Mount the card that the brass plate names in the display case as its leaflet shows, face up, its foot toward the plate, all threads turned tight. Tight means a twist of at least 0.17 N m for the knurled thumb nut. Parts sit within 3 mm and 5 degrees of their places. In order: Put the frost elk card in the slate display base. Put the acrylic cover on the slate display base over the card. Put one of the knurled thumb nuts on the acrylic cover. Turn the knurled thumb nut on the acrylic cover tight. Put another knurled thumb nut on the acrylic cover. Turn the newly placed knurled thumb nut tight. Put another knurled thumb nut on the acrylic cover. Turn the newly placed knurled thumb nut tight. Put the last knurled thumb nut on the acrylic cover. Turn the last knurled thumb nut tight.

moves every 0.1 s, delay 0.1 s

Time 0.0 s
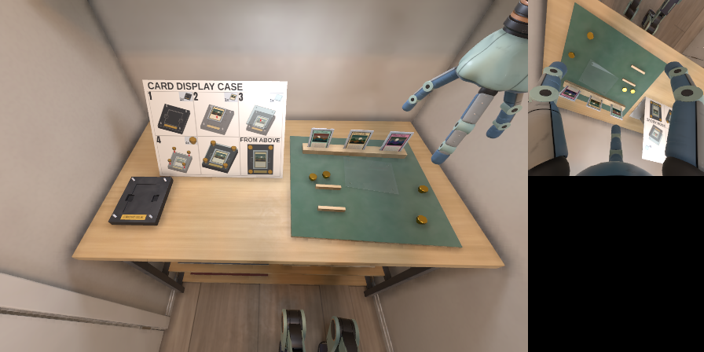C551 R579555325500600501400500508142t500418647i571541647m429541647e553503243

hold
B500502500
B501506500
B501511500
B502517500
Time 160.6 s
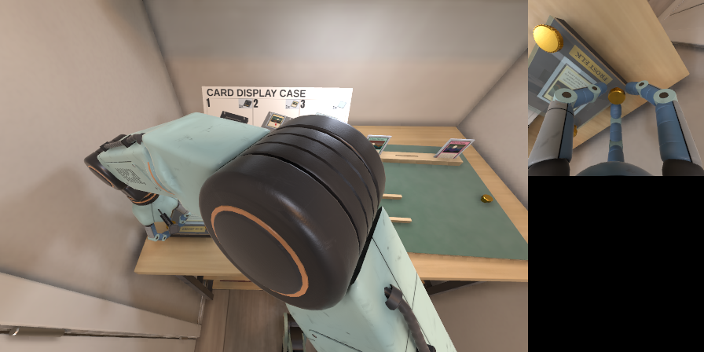C551 R436625312499600501406500465032t500477647i521512647m479512647e504528270

R500500500499445499500
R500500500500445499500
R500500500500445500500
R500500500500445500500
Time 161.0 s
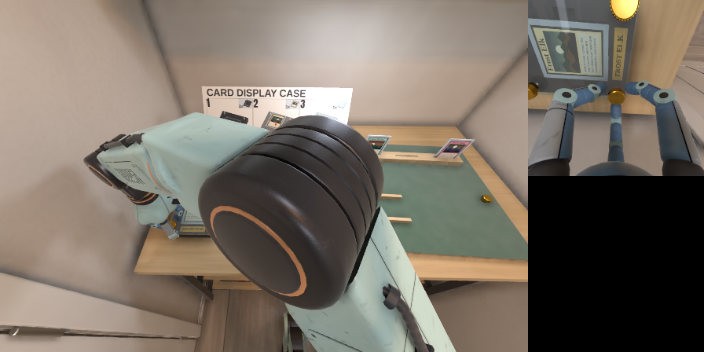C551 R436625312500600501464500407032t500477647i521512647m479512647e504528270

R500500500500445500500
R500500500500444500500
R500500500500444500500
R500500500500449500500
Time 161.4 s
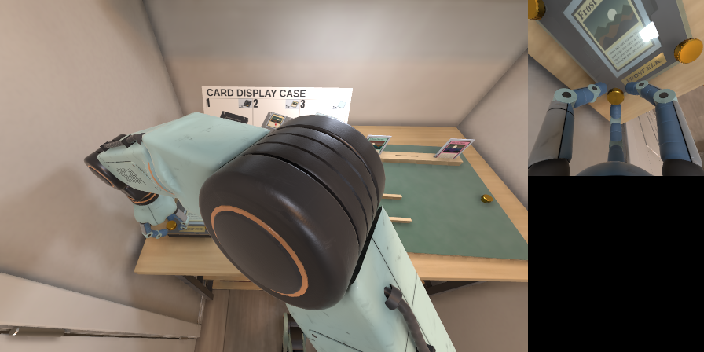C551 R436625312499600501546501411032t500477647i521512647m479512647e504528270

R500500500500469500500
R500500500500490500500
hold
R500500500500500500500
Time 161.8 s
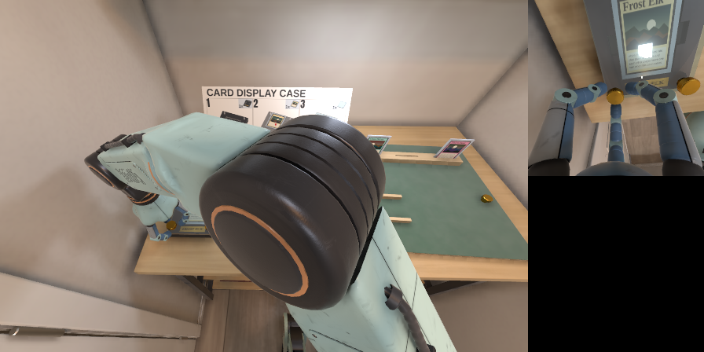C551 R436625312499600501576501435032t500477647i521512647m479512647e504528270

hold
Rt500506500i495497500m505497500
R500500500500502500500t500510500i491494500
R499500500500507500500t500505500i494496500m505497500
R499500499500525500500t500500499i495497500m506497500
R500500499500545500500t500504498i496498498m505497498
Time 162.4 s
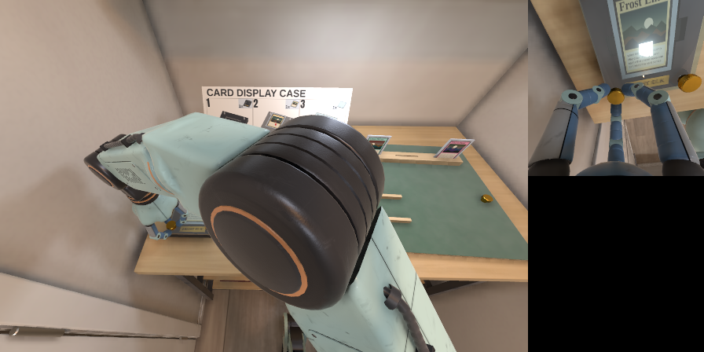C551 R435625312499600501569501428022t500481648i516509648m483510648e504528270

R499500500500554500500t500509496i490496495m508494495
R499500500500555500500t500513495i486494492m511492492
R499500500500555500500i485494492m512491493
R500500499500555500500m511491493
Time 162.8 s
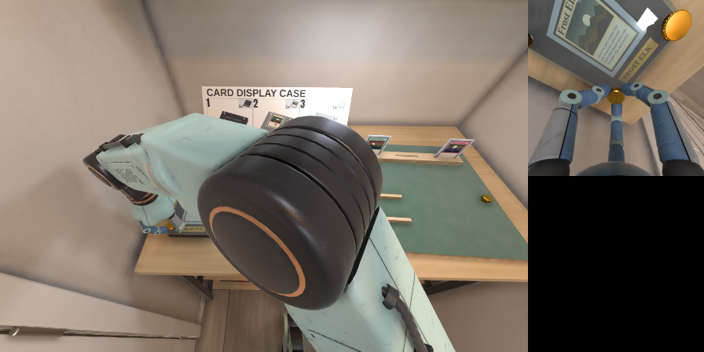C551 R435625312500600500496500400019t500482647i516508647m485510647e504528270

R500500499500555501500
R499499500500556501500
R499499500500556500500
R499500500500556500500
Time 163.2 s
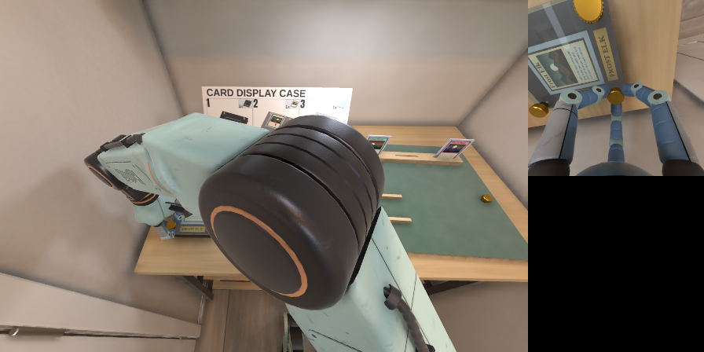C551 R435625312499600500423500436019t500482647i515508647m485510647e504528270

R499500500500555500500
R500499500500555500500
R500500500500556501500m511490493
R500500500501555501500
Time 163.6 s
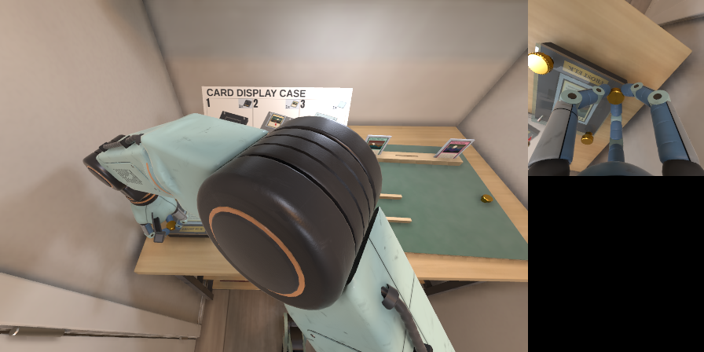C551 R435625312500600500401500515019t500482647i515508647m484510647e504528270

R500499500500555500500
R500500500500555500500
R500500500500555500500
R500499500501551500500
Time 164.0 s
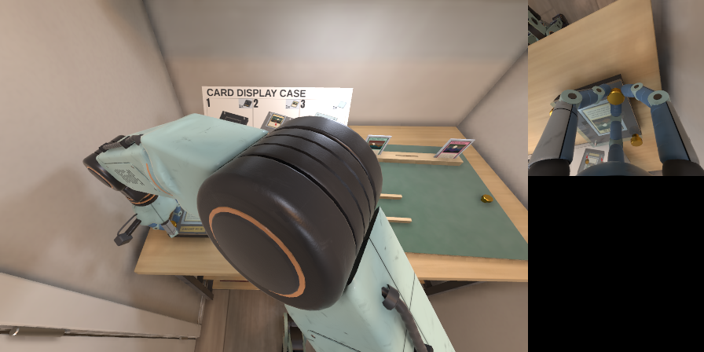C551 R435625312500600501446499584019t500483647i514509647m484510647e504528270

R500500500501532500500
R500500500500512501500
Rt500509496i489493494m510491494
Rt500507497i491494495m508492495
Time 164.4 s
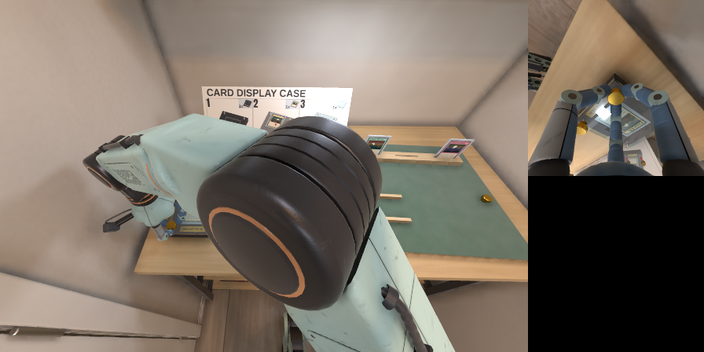C551 R435625312499600501483499598019t500483647i514509647m484510647e504528270

R500499500500499500500t500506498i493496497m506494497
R501499500500498499500t500502499i498499499m502498499
R501500500500493499500t500499500i501501500m499501500
R501500500500474500500t500497500i502501500m497502500
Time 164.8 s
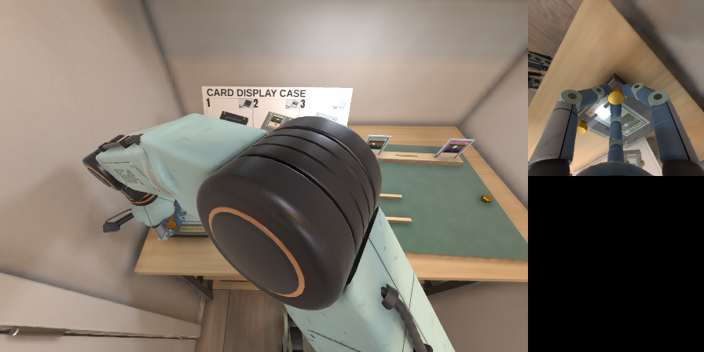C551 R435625312500600501480499598021t500482647i515510647m483510647e504528270

R501500501500455500500t500495500i504502500m496502500
R501500501500447500500
R500500500500445500500m499501500
R500499500500444500500i502501500
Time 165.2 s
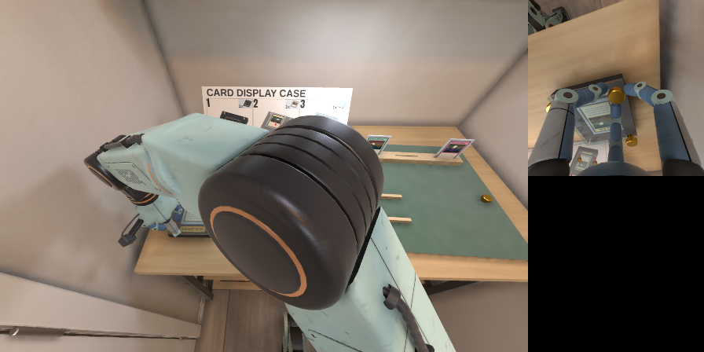C551 R436625312499600501423499564030t500477647i519512647m479512647e504528270

R500499500500445499500i501500500
R500500500500445499500
R500500500500444500500
R500500500500445500500
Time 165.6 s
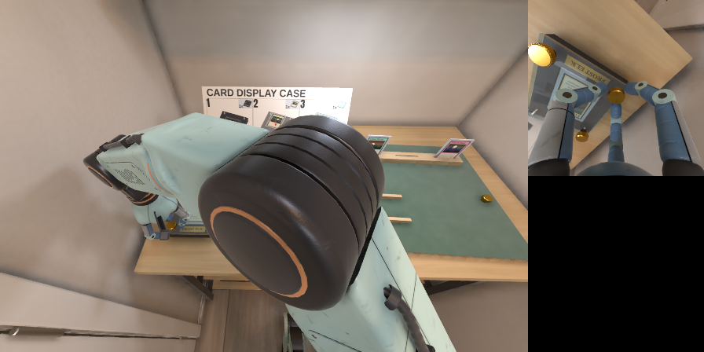C551 R435625312499600501401500484031t500477647i520512647m479512647e504528270

R500500500500445500500
R500500500500444499500
R500500500500445499500
R500500500499446500500
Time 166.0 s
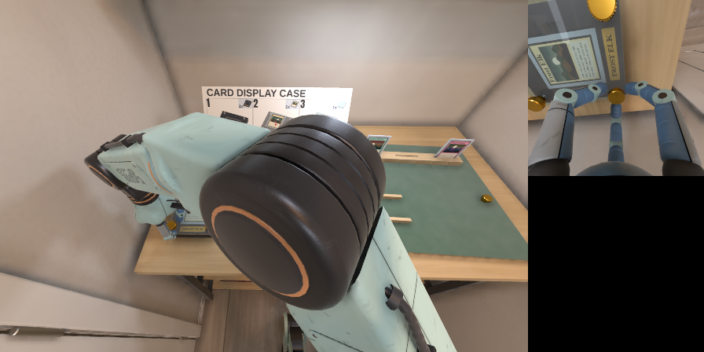C551 R436625312499600501446500416031t500477647i520512647m479512647e504528270

R500500500499444500500
R500500500500445500500
R500500500500446500500
R500500500500445500500
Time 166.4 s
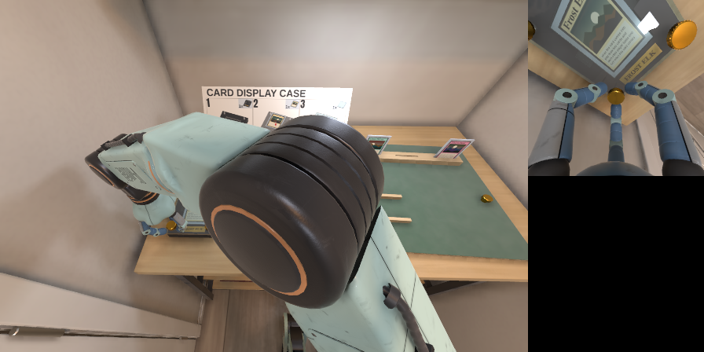C551 R436625312499600500527500404031t500477647i520512647m479512647e504528271

R500500500500449500500
R500500500500468500500
hold
hold
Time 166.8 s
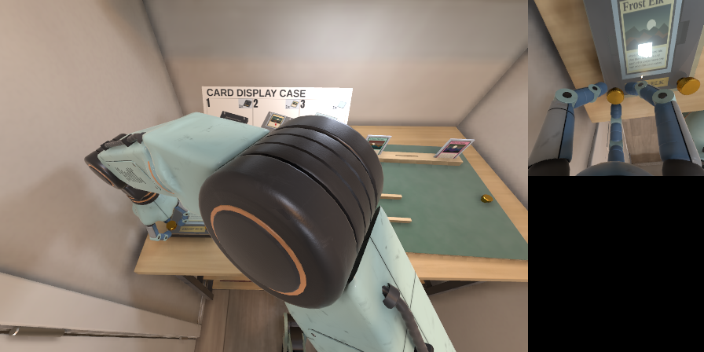C551 R436625312500600500577500436031t500477647i520512647m479512647e504528271

hold
R500500499500502500500t500506500i495497500m505497500
R499500499500507500500
R499500500500525500500t500506500i495497500m505497500
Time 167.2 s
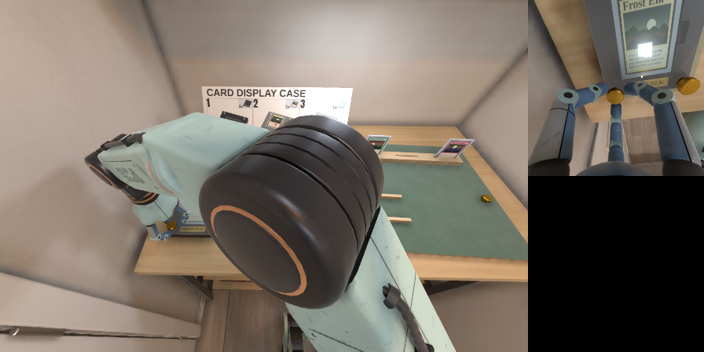C551 R436625312499600500575500434026t500479647i518511647m481511647e504528271

R499500500500544500500t500500499i495497499m505497499
R500500499501552500500t500505498i493496497m506496497
R500500499501554500500t500514493i482491490m516489490
R499500500500555500500t500523488i473487482m525484482
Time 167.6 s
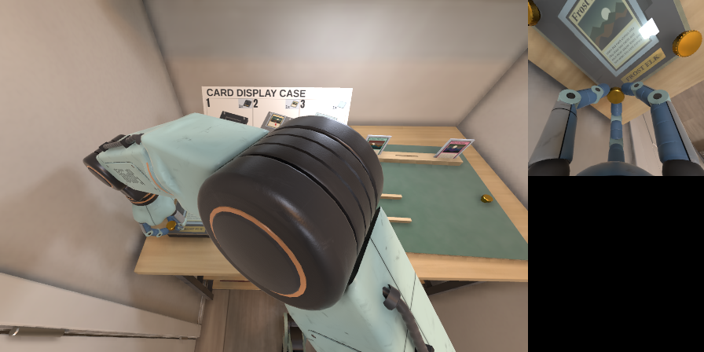C551 R435625312499600501519501402021t500481647i516508647m485510647e504528270

R499500500500554500500t500525486i470485479m528483480
R499499500500554500500m527483480
R499499499500553500500m526482481
R500499499500550500500i471486480
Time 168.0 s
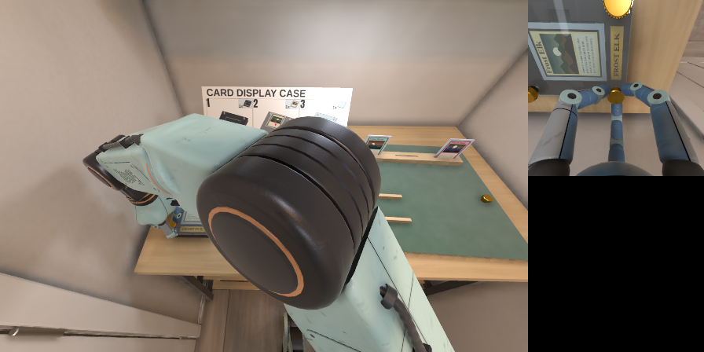C551 R435625312500600500441500419018t500483646i515507646m486510646e503528270

R500499499501546500500
R499499500501541500500
R500499500500537501500
R500499499500531501500i470488480m525481481
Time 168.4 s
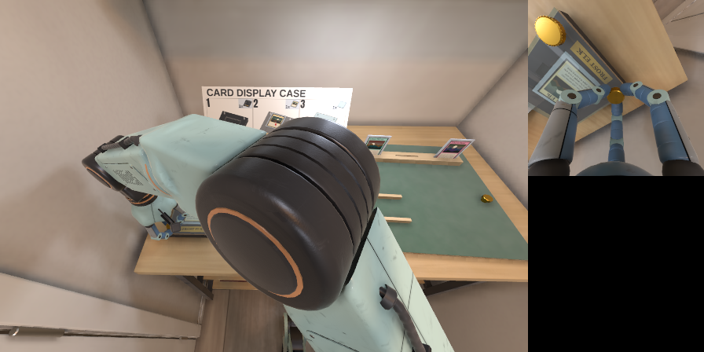C551 R435625312500600501404500473018t500483646i516506646m487510646e503528270

R500499499500527500500
R499499499500526500500i468490479m523479481
R499499499500525500500
R499499499500519500500i467493480m522477481
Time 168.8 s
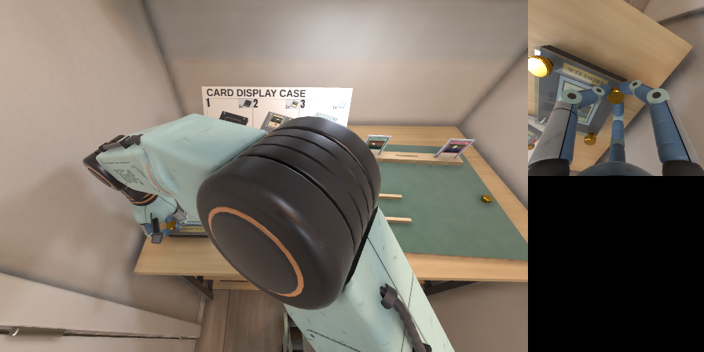C551 R435625312500600501401500514018t500483646i516504646m488512646e503528270

R499499500500512500500m522475481
R499499500500509501500i467496481m521473481
R500500500500500500500i467497480m520472480
hold
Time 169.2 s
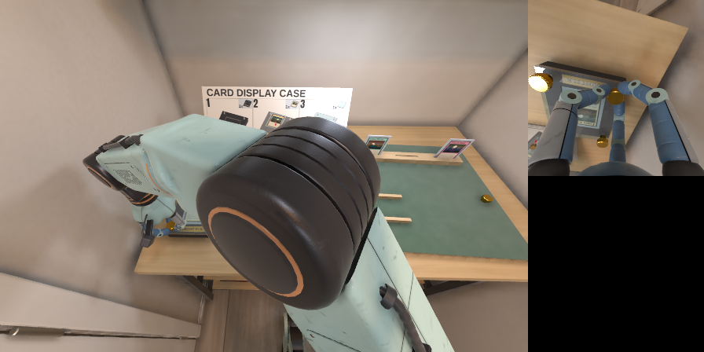C551 R435625312500600500405500531018t500483646i516502646m488513646e503528271

Rt501523487i466498481m520471480
hold
Rt501524487i466499481m520470480
Rt501523488i468498481m520472480
Rt500511495i484497492m512486492
R500499500t500499500i500499500m501500500
R500494500t500498500i502501500m498501500
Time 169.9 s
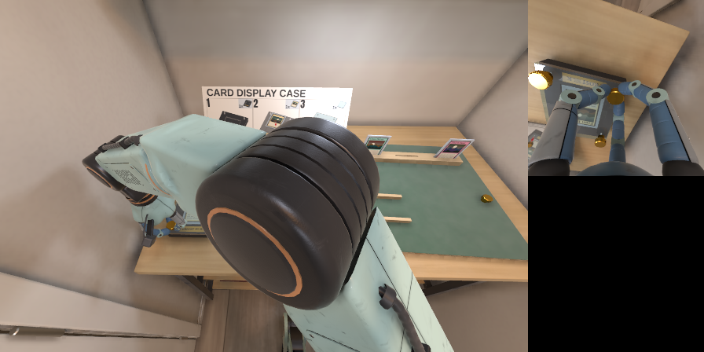C551 R435625312500600501404500528019t500483646i516503646m488513646e503528271

R500487500t500496500i503503500m496501500
R507477501500501500500t500489500i509509500m489503500
R519470502500502500500t500486500i512512500m485504500
R536475504500503500500t500489500i509510500m488503500
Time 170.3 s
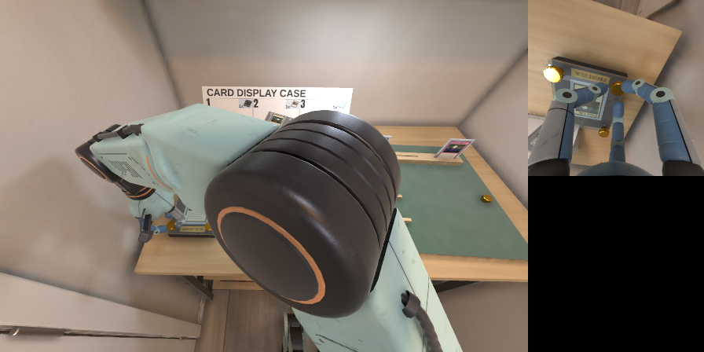C551 R438618312500600501404500529033t500474647i522508646m481515647e506526269

R550488506500503500500t500495500m493501500
R559497506499503500500t500499500
R561499506499503499500i500501500
R562499506500504499500
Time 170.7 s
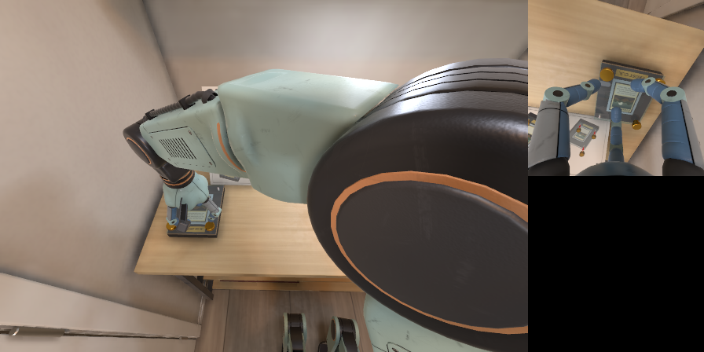C551 R460613314499600500406499533050t500467647i529516646m472517647e520516266

R561499506500504499500
R561499507500503499500
R560499507500503499500
R561499507500503499500
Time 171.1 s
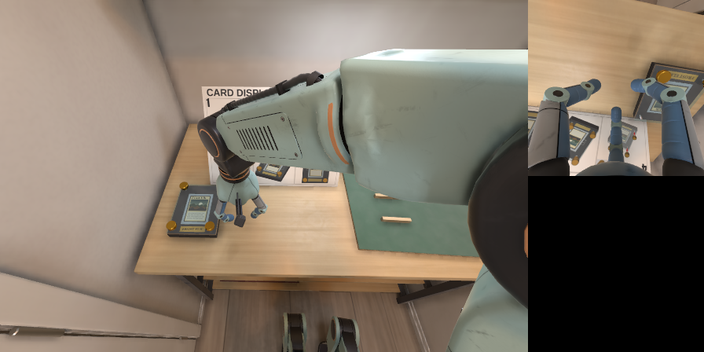C551 R487613318499600501407499538050t500467647i529516646m472517647e536509260

R561499507500503499500
R561499506499504499500
R561499506499504499500
R560500507500503499500
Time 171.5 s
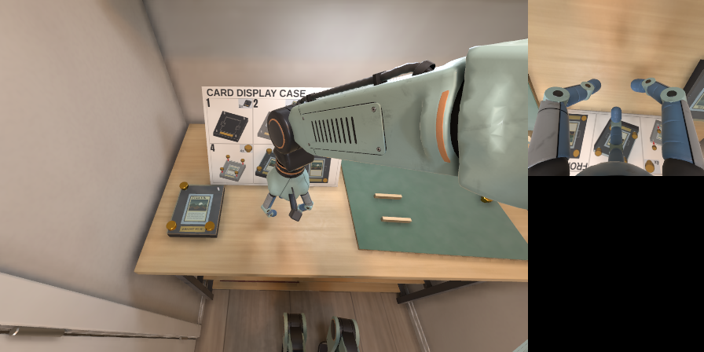C551 R514612320499600500410499543050t500467647i529516646m472517647e546506254

R560500507500503499500
R561499508500503499500
R561500507500503499500
R562500507500504498500
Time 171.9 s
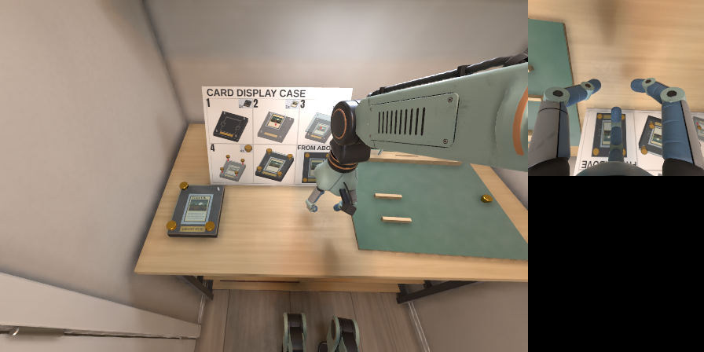C551 R541612323499600500412499547050t500467647i529516646m472517647e551504250

R561500507500504498500
R560500508500503499500
R561500508500503499500
R562501508500503499500
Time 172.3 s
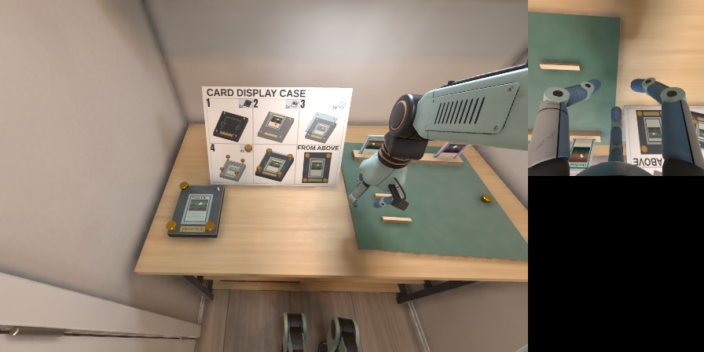C551 R568612326499600500414499552050t500467647i529516646m472517647e554505252

R561501507500503499500
R561500507500504499500
R562501508500504499500
R561501508500503499500
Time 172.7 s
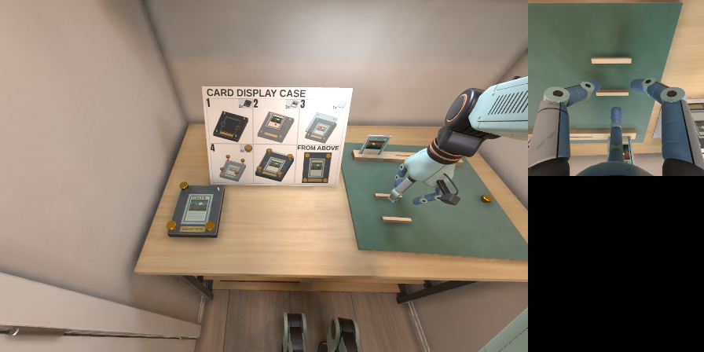C551 R595612329499600500417499556050t500467647i529516646m472517647e560508260

R561501508500503499500
R562501507500503499500
R562502507500503499500
R562502508500504499500
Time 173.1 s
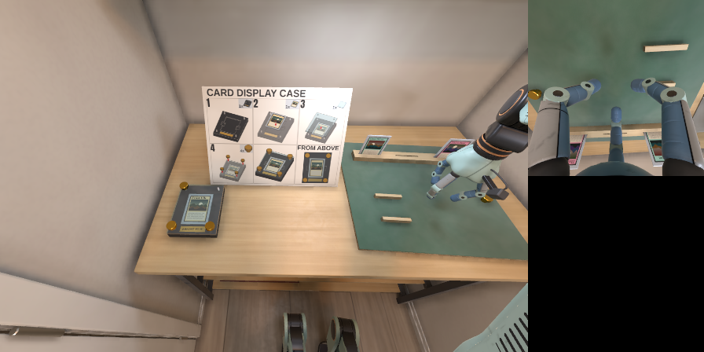C551 R622612332499600500420499560050t500467647i529516646m472517647e572515268

R562502508500504499500
R562502508500503499500
R562502507500503499500
R556509506500504499500
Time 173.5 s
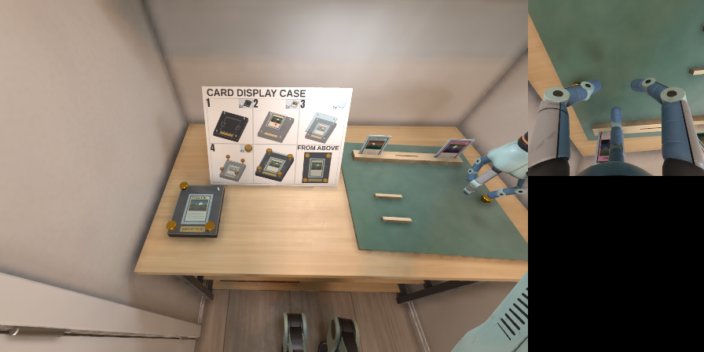C551 R649613336499600499423500564050t500467647i529516646m472517647e588526276

R549519506501503499500
R534523505501502499500
R518521503500502499500
R507514502
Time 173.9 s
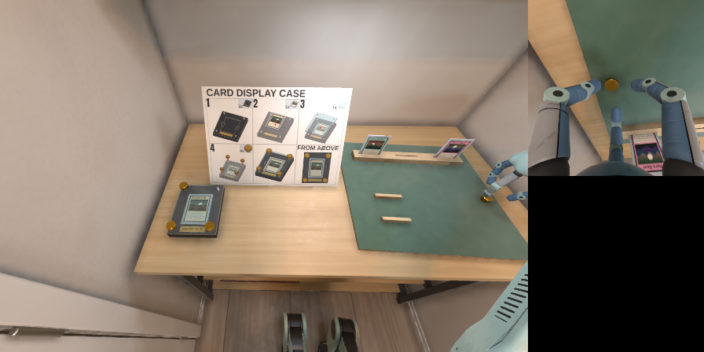C551 R667620337499600500426500567050t500467647i529516646m472517647e603542281

R502507501
R500502500
hold
Rt500502500m501499500
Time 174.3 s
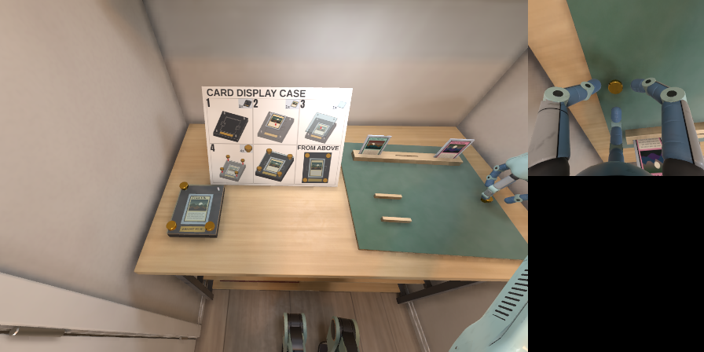C551 R669623338500600500427500568050t500467647i529516646m472517647e605545282

R500504501t500504499i497498499m504497499
R501511501t500511496i487493495m514492495
R501516501t500505499i495497499m505497499
R500517501501500499500t500511497i488493496m512493495
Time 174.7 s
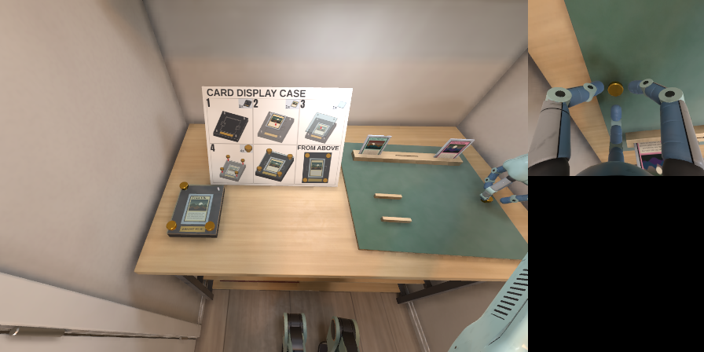C551 R669626338500600500427500568035t500474645i522513644m479512644e605546282

R500511500t500495502i505503503m494503503
R500504500
hold
hold
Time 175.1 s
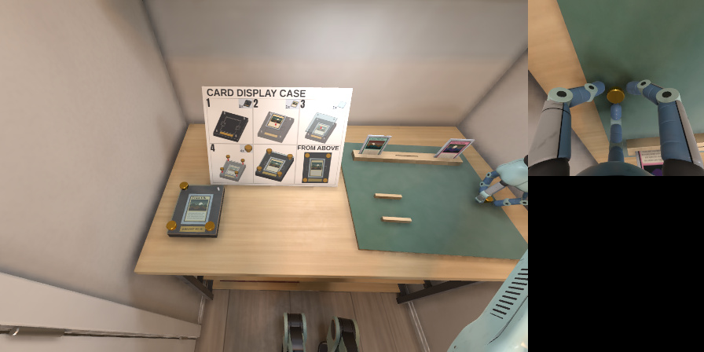C551 R669630338501600500427500568039t500471646i524514646m477514646e605546282

Rt500500501i500500501m501499500
Rt500511500i490494500m511494500
hold
Rt500513500i489494500m511494500
Rt500502499i497498498m503498498
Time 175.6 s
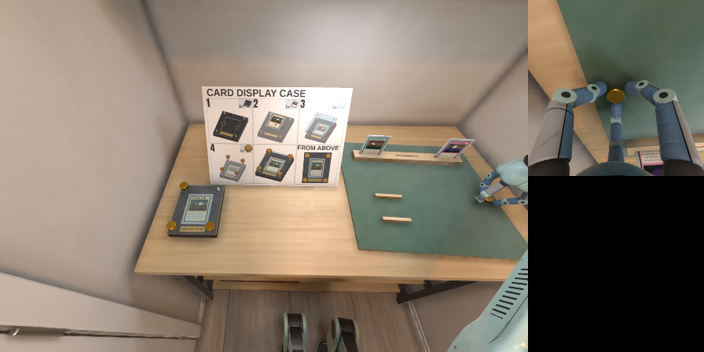C551 R669630338501600500427500568027t500478647i519511647m482510647e605546282

Rt500504497i494496496m506496496
Rt500508495i489494493m510494493
Rt500509496i489494494m511494494
hold
